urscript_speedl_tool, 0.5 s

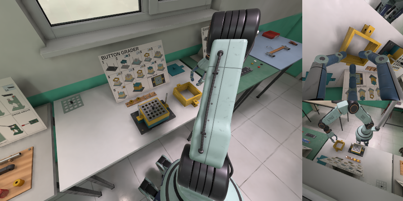R 287 512 587, -24 96 -12, -87 -27 -42, 36, tips 0 -26 146, 23 13 146, -22 13 146. Base. Camera 631, 0 77 64, 100 0 0

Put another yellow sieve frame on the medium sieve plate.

speedl(in_tool([-0.004, -0.016, 0.027, -0.02, 0.03, -0.09]), a=5)
rq_move(191)
set_thumb([0.000, 0.000, 0.000])
set_index([0.000, 0.000, 0.000])
set_middle([0.000, 0.000, 0.000])
set_base([0.000, 0.000, 0.000])
